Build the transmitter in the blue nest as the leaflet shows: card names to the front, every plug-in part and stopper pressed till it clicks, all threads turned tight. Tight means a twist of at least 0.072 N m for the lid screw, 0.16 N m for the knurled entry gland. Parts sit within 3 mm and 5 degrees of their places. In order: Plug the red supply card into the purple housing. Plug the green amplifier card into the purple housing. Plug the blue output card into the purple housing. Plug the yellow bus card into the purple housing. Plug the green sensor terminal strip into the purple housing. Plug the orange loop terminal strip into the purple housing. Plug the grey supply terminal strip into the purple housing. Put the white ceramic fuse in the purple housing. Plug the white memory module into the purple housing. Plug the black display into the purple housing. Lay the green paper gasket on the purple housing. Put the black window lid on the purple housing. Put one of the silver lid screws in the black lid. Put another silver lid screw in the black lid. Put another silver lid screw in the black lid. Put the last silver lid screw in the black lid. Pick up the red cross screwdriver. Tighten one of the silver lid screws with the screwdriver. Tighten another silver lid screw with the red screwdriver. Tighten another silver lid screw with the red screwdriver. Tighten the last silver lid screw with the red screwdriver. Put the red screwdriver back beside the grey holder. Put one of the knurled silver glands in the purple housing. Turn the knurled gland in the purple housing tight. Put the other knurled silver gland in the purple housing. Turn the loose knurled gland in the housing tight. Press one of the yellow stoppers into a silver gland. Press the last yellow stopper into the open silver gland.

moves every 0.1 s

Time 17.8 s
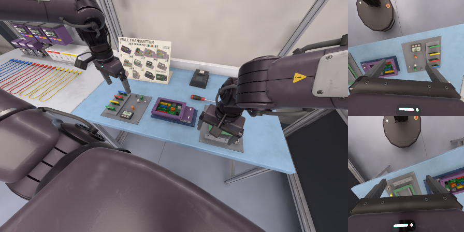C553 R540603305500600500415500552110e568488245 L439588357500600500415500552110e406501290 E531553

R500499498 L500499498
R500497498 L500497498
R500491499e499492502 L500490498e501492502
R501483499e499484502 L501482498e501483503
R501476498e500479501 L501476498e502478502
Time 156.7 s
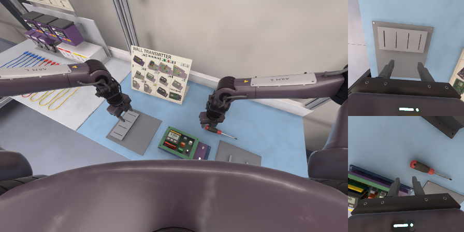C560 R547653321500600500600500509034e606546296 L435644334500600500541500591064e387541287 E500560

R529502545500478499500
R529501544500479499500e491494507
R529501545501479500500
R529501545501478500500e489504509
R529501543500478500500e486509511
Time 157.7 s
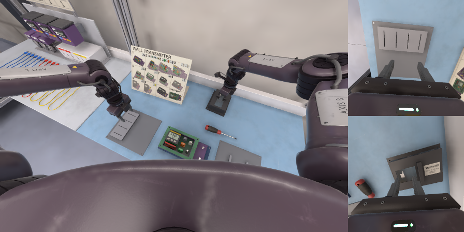C560 R580656373500600499560501580034e591551306 L435644333500600500541500591064e387541287 E500560

R516500525501487499500
R511500515501492500500
R506498507501496500500
hold
hold
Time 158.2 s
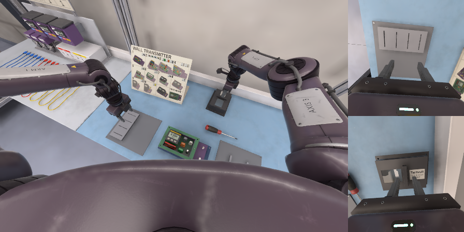C561 R585655381500600500548500588034e580557310 L435643333500600500541500591064e387541286 E500560

hold
hold
hold
R500499496
R500499495
R500498495
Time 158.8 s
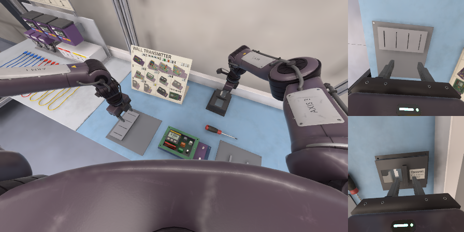C561 R585655381500600500548500588034e581557310 L435644333500600500541500591064e387541287 E500560

hold
hold
hold
hold
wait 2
R500509497
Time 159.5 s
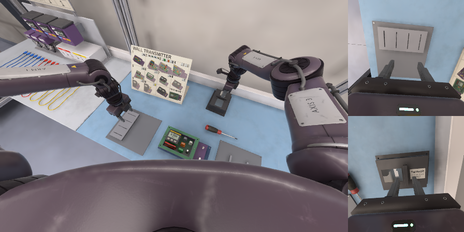C561 R585655381500600500548500588034e581556310 L435644333500600500541500591064e387541287 E500560

R499519497
R499520497
R500515498
R500508497
hold
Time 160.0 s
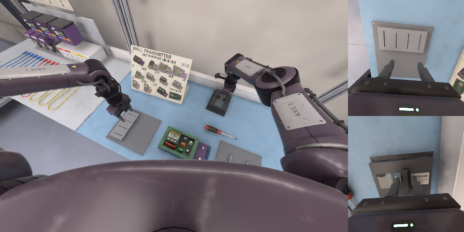C561 R585664381500600500548500588034e576564310 L435644333500600500541500591064e387541286 E500560

hold
R500498496500500500466
hold
hold
hold
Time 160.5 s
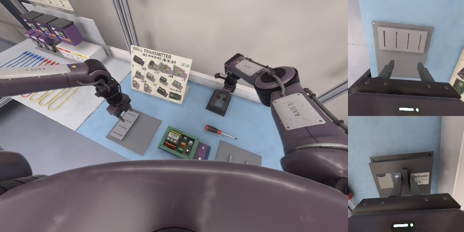C561 R585664381500600500548500588021e576564310 L435643333500600500541500591064e387541287 E500560

hold
hold
hold
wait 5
R500491495
R500483494501501500500
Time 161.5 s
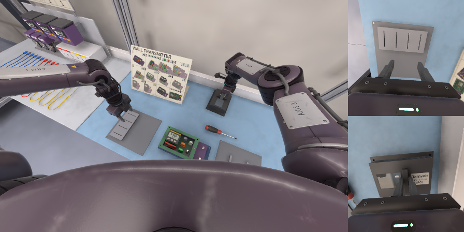C561 R585662381500600500548500588014e577563310 L435644333500600500541500591064e387541286 E500560

R497474491501505500500
R490470484499510500500
R479471474499515500500
R470476465500517500500
R466480461500518501500
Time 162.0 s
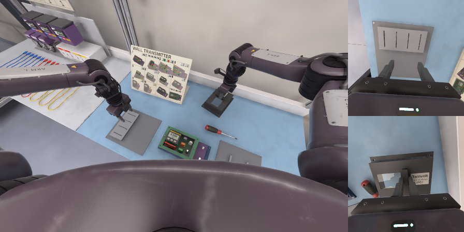C561 R575649369501600501568499573014e595550304 L435643333500600500541500591064e387541286 E500560

R465484461499519501500
R465486461499519501500
R464487461500519500500
R465487460500519500500e503491497 Le502501503
R464487460499519501500e497485501
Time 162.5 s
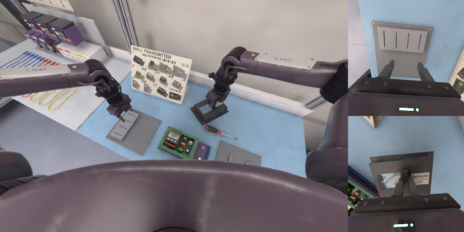C561 R555642348500600501590499544014e604547298 L435644333500600500541500591064e387542287 E500560

R464486460499519501500e494484503
R465487460499519500500e491487505
R465486461500519500500e490488506
R465487461500519501500e487486507
R465487460500519501500e483486509
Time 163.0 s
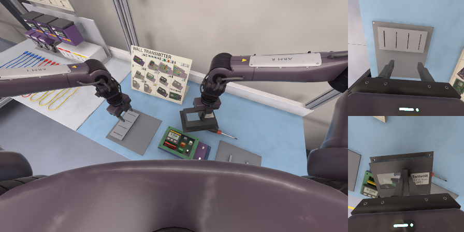C560 R536635327500600501600500509014e600539300 L435644333500600500541500591064e387542287 E500560

R466487460499519500500e478486511
R466486461499519500500e474487512
R466487461499519500500e473489512
R465489460500519501500e468486511
R467494462500518500500e465490512
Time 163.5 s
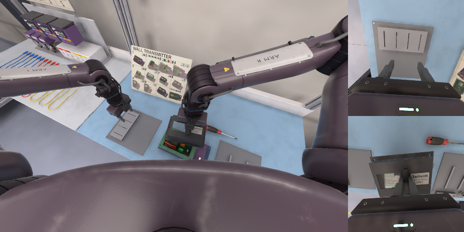C560 R517629306500600501596500473014e586531306 L435644333500600500541500591064e387542287 E500560

R474505469500516500500e469503512
R482515479500513501500e478513510
R492518489499507501500e489516507
R500516497e494511503
R502509499
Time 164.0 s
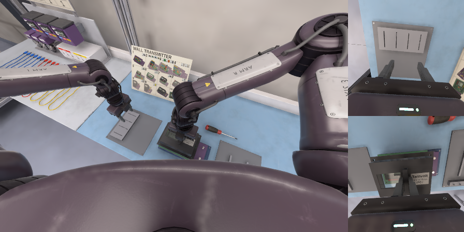C560 R511637299500600500591500459014e576536311 L436644334500600500541500591064e388541287 E500560

hold
hold
hold
hold
hold
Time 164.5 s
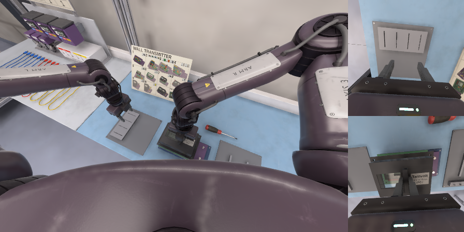C560 R510637299500600500591500459014e576536311 L435644334501600500541500591064e388542287 E500560

R502499500
R502499502
hold
R501499500
hold
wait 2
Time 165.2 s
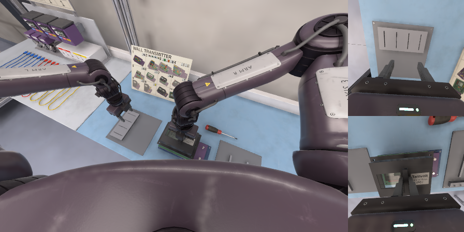C560 R511637300500600500591500459014e576536311 L435644334500600500541500591064e388542287 E500560

hold
hold
hold
hold
R501499498
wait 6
R501507499501501500500
R501516499
R501518499501500500500
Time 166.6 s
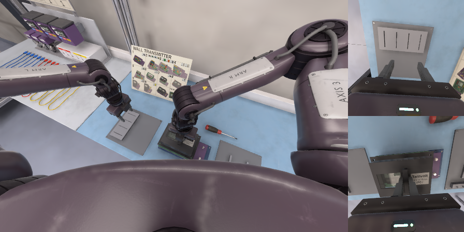C560 R511642300500600500591500458014e575538311 L435644334500600500541500591064e388542287 E500560

R501515499
R501511499
R501507499
R501505499
R501505498
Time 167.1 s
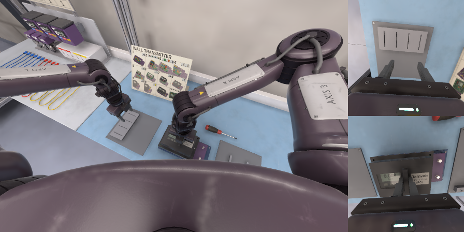C560 R511648300500600501591500458014e574542312 L435644334500600500541500591064e388542287 E500560

R501503499
R501500499
hold
hold
R501500499501500500516
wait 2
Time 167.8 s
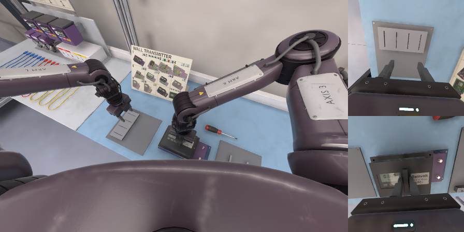C560 R511648300500600501591500459025e574543312 L435644334500600500541500591064e388542287 E500560

hold
hold
hold
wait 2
R501490499
R501480499
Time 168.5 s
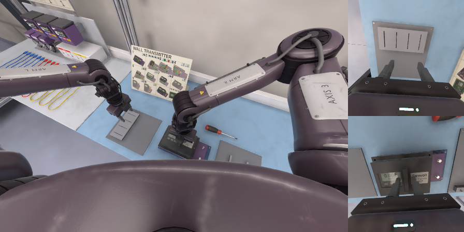C560 R511645300500600501591500459030e574542312 L435644334500600500541500591064e388542287 E500560

R501477498
R501480498
R501488499
hold
R501499499
hold
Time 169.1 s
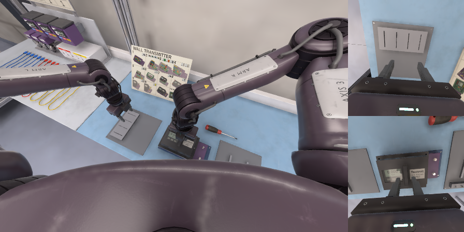C560 R511639300500600501591500459030e576538311 L435644334500600500541500591064e388542287 E500560

B499500499
B496504491
B491511476
B485518459
B480524447
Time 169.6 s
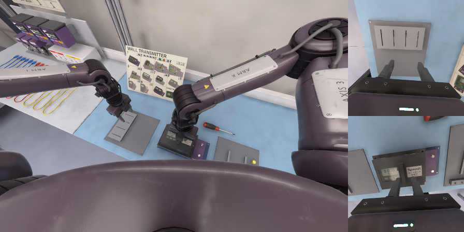C561 R510639299500600501591500459030e575537310 L435644333500600500541500591064e387541286 E500560

B477528439
B476530435
B476529435
B479526441
B483521452
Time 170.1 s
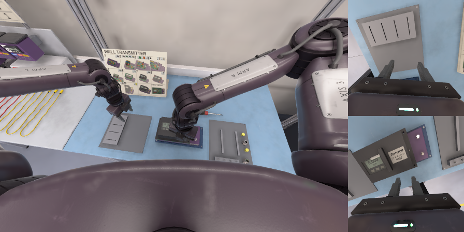C560 R511639300500600501591500459030e576538312 L436644334501600500541500591064e388542288 E500560

B488515467
B494507484
hold
hold
R511503498500496500490 B500500499
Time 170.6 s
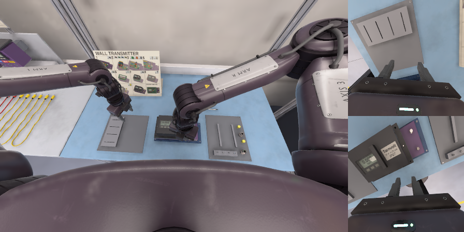C560 R511639300500600501591500458030e576538311 L436644334500600500541500591064e388542288 E500560

R520505495500491500500
R530508492500487500500
R538510492500485500500
R543513492500483500500
R546514492500481500500
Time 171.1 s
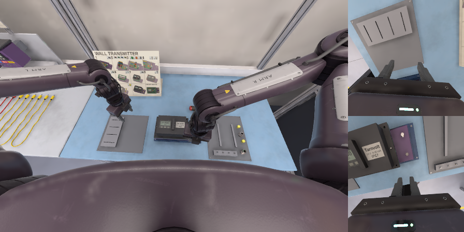C560 R528644297500600501598500482020e592539306 L436644334501600500541500591064e388542287 E500560

R547514492500480500500e549513471
R547514492500480500500e552524463
R547514491500480500500e553527453
R547514491500480500500e547523447 Le501501502
R547514491500480499500e540517445
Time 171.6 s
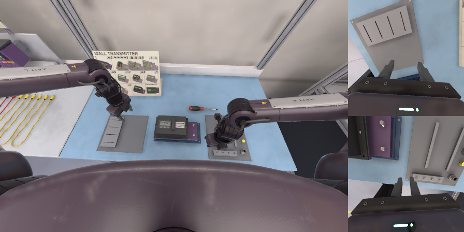C560 R553652293499600500598501520020e619550282 L435643334500600500541500591064e387542287 E500560

R547514492500481499500e531513443
R546514493500481500500e526506443
R545513493500480500500
R539511493500482500500
R533510493500485500500
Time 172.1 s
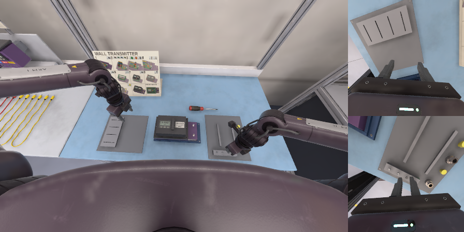C560 R577659289499600500585501553020e631553253 L435644334500600500541500591064e387542287 E500560

R524507495500489499500
R516504497500493499500
R508502499
R502500499500499500500
hold
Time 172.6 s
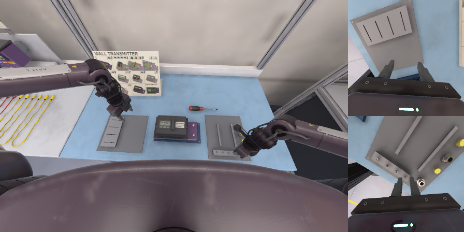C560 R585662288500600500578500562020e632553245 L435644334500600500541500591064e387542288 E500560

hold
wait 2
R498499500
hold
hold
R499500499
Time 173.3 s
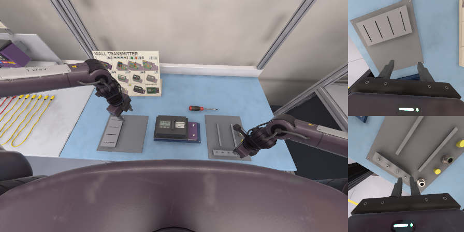C560 R585662288500600500578500562020e632553246 L435644334500600500541500591064e387542287 E500560

hold
hold
hold
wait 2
R499507498501500500500
R499514498
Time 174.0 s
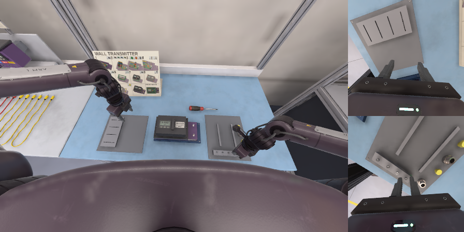C560 R584663288500600500578500562020e632553247 L435644334500600500541500591064e387542287 E500560

R499515498
R499511499
R500506499
hold
hold
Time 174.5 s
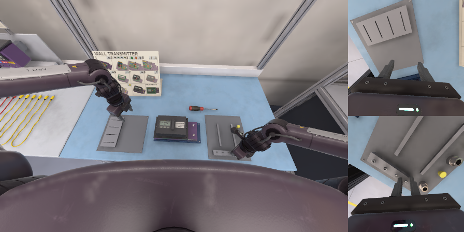C560 R584669288500600500578500562020e631554250 L435644334500600500541500591064e387542287 E500560

R499499499500500500480
hold
hold
hold
hold
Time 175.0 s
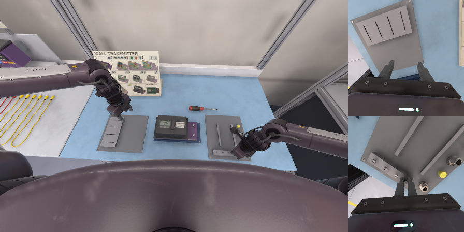C560 R584668288500600500578500562008e631554250 L435644334500600500541500591064e387542287 E500560

hold
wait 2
R500494499
R500487499
R500480499
R499475498
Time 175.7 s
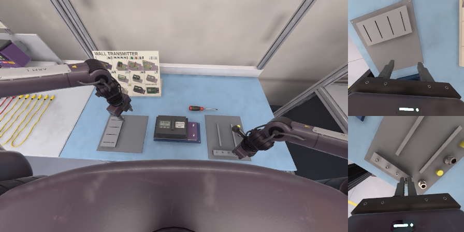C560 R584663288500600500578500562008e632553246 L435644334500600500541500591064e387542287 E500560

R496467499500498500500
R491462501500495500500
R476467504499491500500
R461475507499488499500
R452482509500487499500
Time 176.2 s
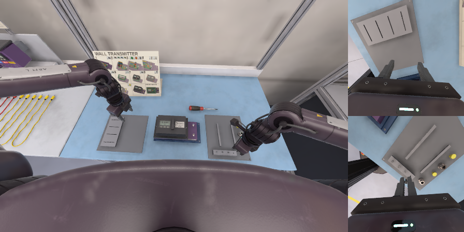C560 R574647290500600500570500572008e631552252 L435643334500600500541500591064e387542288 E500560

R449487510500486500500
R448489509500486500500
R448489507500486500500e465491567 Le501501501
R448489507500487501500e456483563
R449489507500487501500e451477555
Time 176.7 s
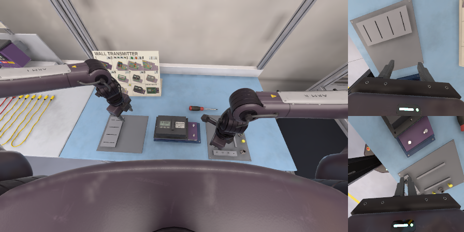C560 R549641294500600500551500586008e615547287 L435644334500600500541500591064e387542287 E500560

R450489508500486500500e449481547
R450489508500486500500e446480539
R449489509500486501500e445480531
R450489509500486501500e449485523
R450489507500487501500e448485517
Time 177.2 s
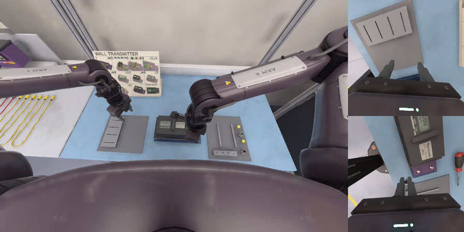C560 R522635300500600500527500596008e586537307 L435644334500600500541500591064e387542287 E500560

R450489507500487500500e446481512
R450489508500486500500
R451489509500486501500
R451490509501486501500
R451492508501487501500
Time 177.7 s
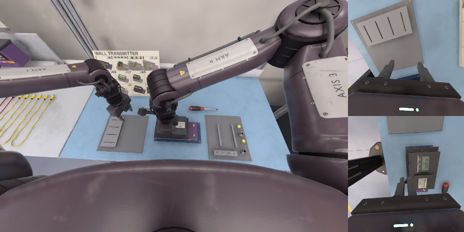C560 R494629305500600500501500600008e559530312 L436643334501600500541500591064e388542287 E500560

R452498508500487500500
R456507507500487500500
R473525504500491501500
R491540501501496501500
R502544500
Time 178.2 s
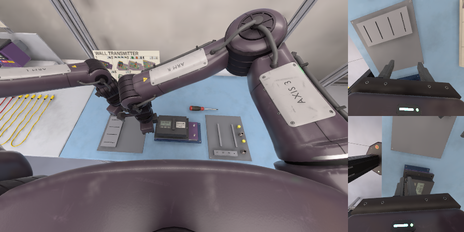C560 R473638309501600500480500598008e540536311 L436644334501600500541500591064e389542287 E500560

R504539499
R503529499500500501500
R501519498
R500509498
hold
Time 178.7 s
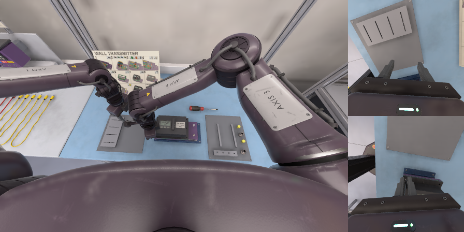C560 R473652309500600500480500598008e537544311 L436643333500600500541500591064e388542287 E500560

hold
hold
hold
hold
R502499499
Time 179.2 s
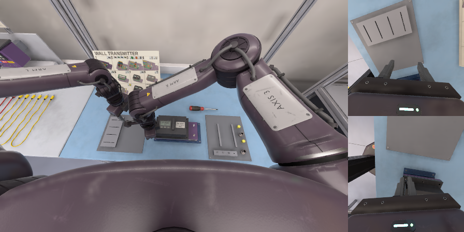C560 R473652309500600500480500598008e537544311 L436643334500600500541500591064e388542287 E500560

R503499499
hold
hold
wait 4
R502501498
R504503497
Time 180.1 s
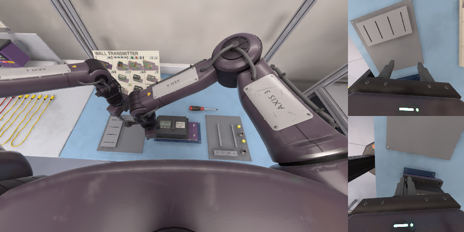C560 R474653309500600500480500598008e537544311 L436643334500600500541500591064e388542287 E500560

R504504498
R502504499
R501505499
R501505498
R501503499
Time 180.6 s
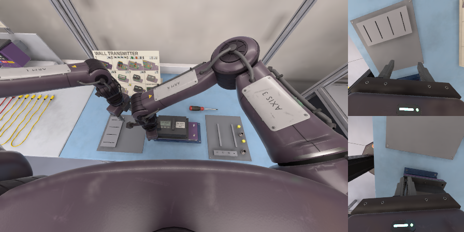C560 R474655308500600500480500598008e537546311 L436643334500600500541500591064e388542287 E500560

hold
hold
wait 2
R501501499
R501503499
R501503499
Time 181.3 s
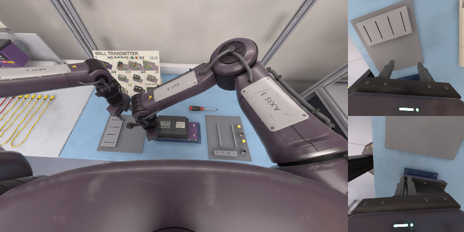C560 R474657309500600500480500598008e537547311 L436643334500600500541500591064e388542287 E500560

hold
hold
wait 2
R501501499
R501502499
R501502499
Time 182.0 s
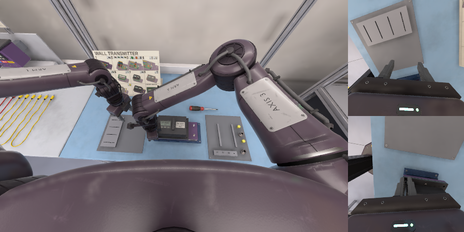C560 R474658309500600500480500598008e537548311 L436643334500600500541500591064e388542287 E500560

hold
hold
hold
hold
R501499499500500501510
R501499499500500501507
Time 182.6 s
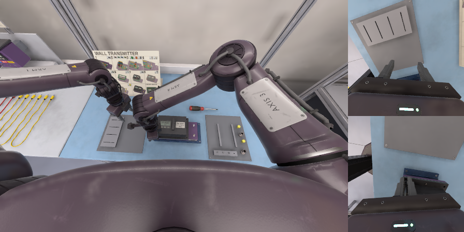C560 R474658309499600500480500598008e537548311 L436643334500600500541500591064e388542287 E500560

hold
R501499499
hold
hold
hold
hold
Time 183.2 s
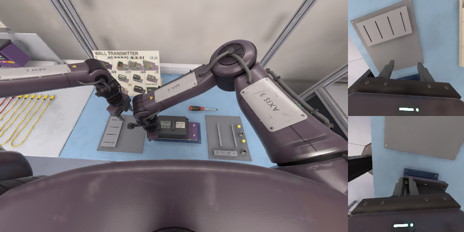C560 R474658309499600500480500598015e537548311 L436643334500600500541500591064e388542287 E500560

R501488499
R501476499
R501466499
R502459498500500500505
R503453498500501500500
